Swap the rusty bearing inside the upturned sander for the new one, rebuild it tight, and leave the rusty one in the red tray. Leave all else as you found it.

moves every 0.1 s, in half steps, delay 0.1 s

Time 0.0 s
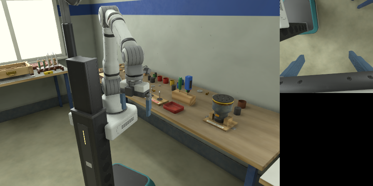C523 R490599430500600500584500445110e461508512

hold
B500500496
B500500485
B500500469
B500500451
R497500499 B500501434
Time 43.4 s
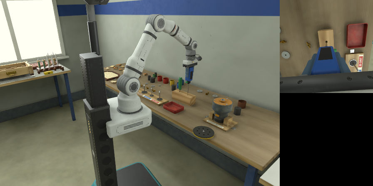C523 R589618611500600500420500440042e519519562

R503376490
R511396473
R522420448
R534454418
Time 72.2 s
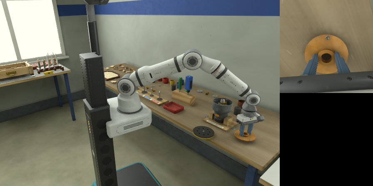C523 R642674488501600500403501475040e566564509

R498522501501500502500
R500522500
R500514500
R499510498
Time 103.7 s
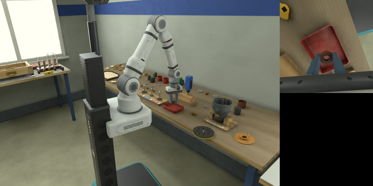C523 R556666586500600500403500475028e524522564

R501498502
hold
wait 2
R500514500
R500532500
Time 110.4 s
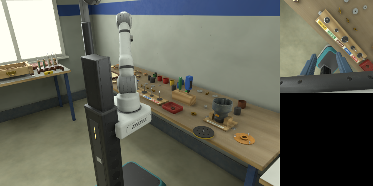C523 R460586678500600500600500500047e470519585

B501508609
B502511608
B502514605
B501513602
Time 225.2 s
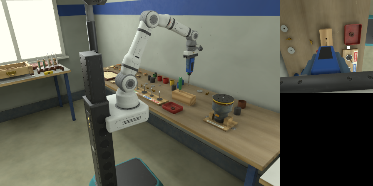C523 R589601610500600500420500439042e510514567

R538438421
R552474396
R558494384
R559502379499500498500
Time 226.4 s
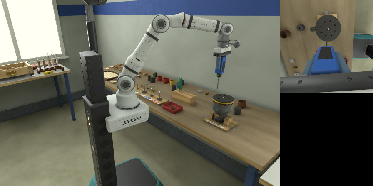C523 R622592541500600500420500439042e531523543

R516522467
R505516490
R501506497
R500498500499500498500
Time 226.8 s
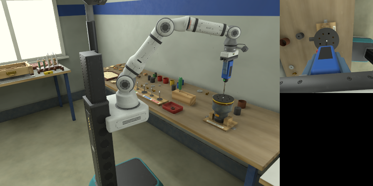C523 R626595534500600500420500439042e533525541

hold
hold
R500510500
R502524499
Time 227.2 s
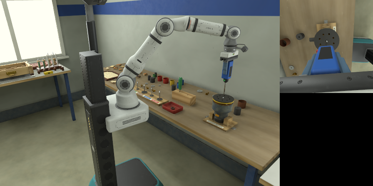C523 R626596534501600500420500439042e533525542

R502528499
R499524498
R497516499
R500516500499500503500
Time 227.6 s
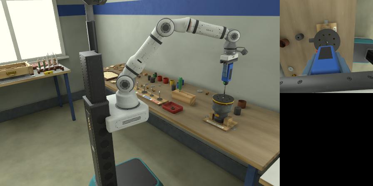C523 R626599533502600500420501439042e533525541

hold
hold
hold
R504516501
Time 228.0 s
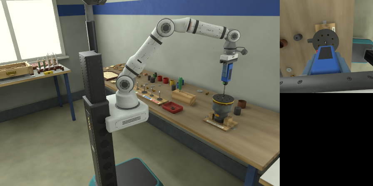C523 R625599534499600499421498439042e535526542

R506518498
hold
hold
R503518503
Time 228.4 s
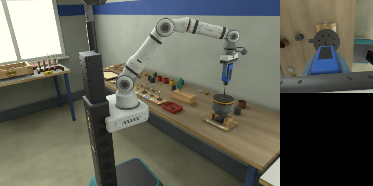C523 R625600533500600498421499439042e534526542

hold
hold
R500518500
hold
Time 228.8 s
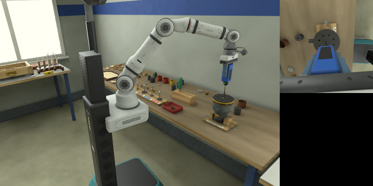C523 R625600533500600498421499439042e534526542

hold
hold
R500518500
hold
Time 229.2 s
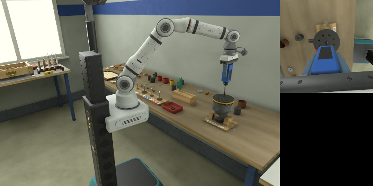C523 R625600533500600498421499439042e535526542

R506518500
hold
hold
R503518503
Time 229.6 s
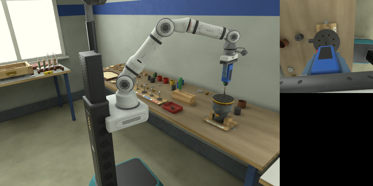C523 R625600533500600498421499439042e535526542

hold
hold
R500518500
hold
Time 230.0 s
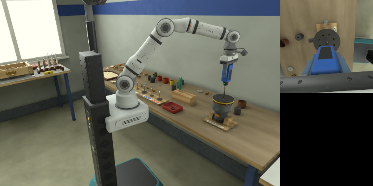C523 R626601533500600500421500439041e534526541

hold
hold
R502514499
R502516499
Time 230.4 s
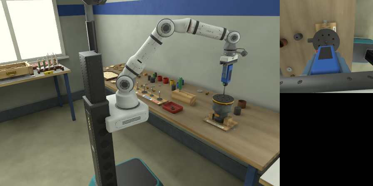C523 R626601533500600499421499439042e534526541

hold
hold
R504516501
R504510501500502500500
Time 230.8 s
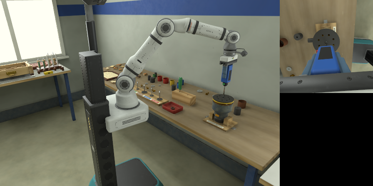C523 R625601533500600499421500438042e534526541

R503492501500494500500
R498474507500490500500
R488456526
R473456550501500497500
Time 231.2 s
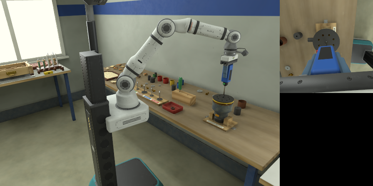C523 R626598535500600499424499435042e533524543

R461472580
R451484600500504500500
R446486611500506500500
R444484611
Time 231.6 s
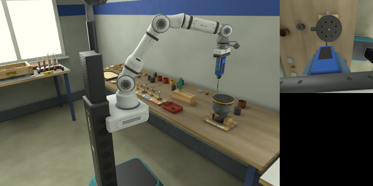C523 R617593553501600499423500436042e523518550

R444484611500504500500
R445486613
R445488613503502501500
R444492611503502501500
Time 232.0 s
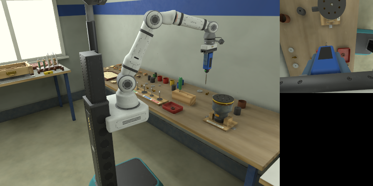C523 R605590577501600499421500438042e514514557

R444494611
R446502611
R452518602
R460542584
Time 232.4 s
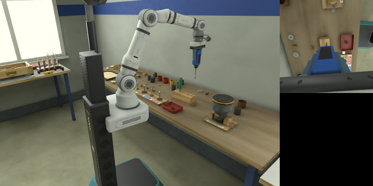C523 R594590601501600499421500439042e510513564

R475576554
R489602527
R497614510
R499602503
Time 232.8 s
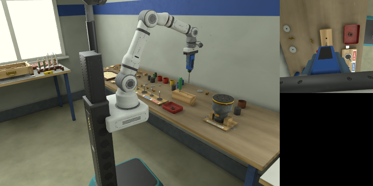C523 R589608612501600500421500439042e514516569

R499576498
R499546498
R499518498
hold
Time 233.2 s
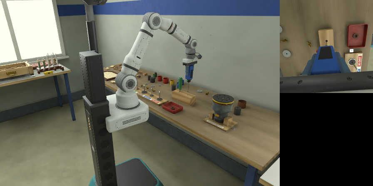C523 R589623612501600500421500439042e517519571

hold
hold
R502510499
R502522499
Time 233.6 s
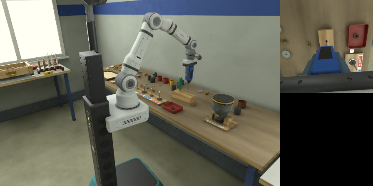C523 R589624612501600500421500439042e518519572

R500530500
R500534500
R499552498
R500566500
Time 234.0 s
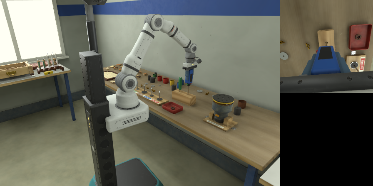C523 R589633611501600500421500439042e521521574

R500558500
R500540500
R500520500
hold
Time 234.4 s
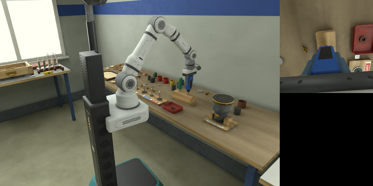C523 R589643611500600500421500439042e525525576

hold
hold
R500498500500500500516
hold
hold
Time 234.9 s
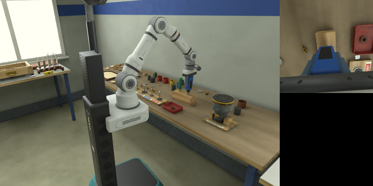C523 R589643611500600499421500439043e526525576

hold
hold
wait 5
R500502500
hold
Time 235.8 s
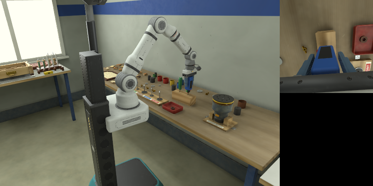C523 R589643611500600500421500439058e526525576

hold
hold
R500480500
R500456500
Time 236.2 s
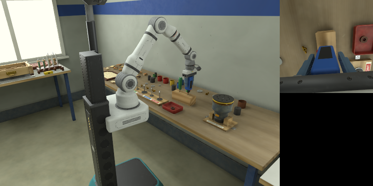C523 R589642612500600499421500439058e525524576

R497424499
R497402497
R492400494
R479414488
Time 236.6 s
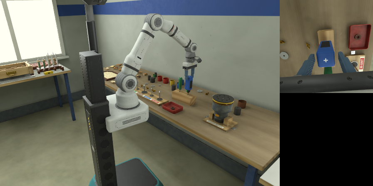C523 R588623611500600500421500439058e517518571

R453440474
R425462457
R409472448
R409476448
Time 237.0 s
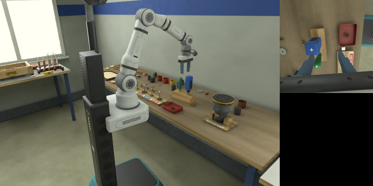C523 R574613603501600500421500439058e502510563

R428484458
R452490473
R478496487
hold
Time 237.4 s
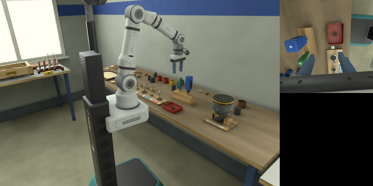C523 R563610597501600500421500439058e491507556

hold
R500500500
hold
hold
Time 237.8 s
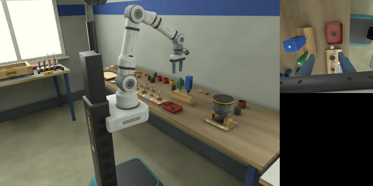C523 R563610597500600500421500439058e491507556

hold
hold
hold
hold
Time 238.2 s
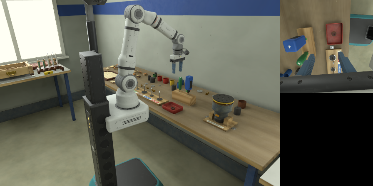C523 R563611597500600500421500439058e491507556

hold
hold
hold
hold
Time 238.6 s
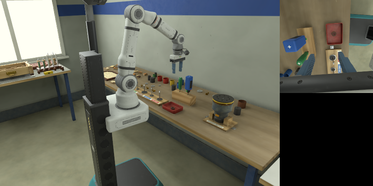C523 R563611597500600500421500439058e491507556

done
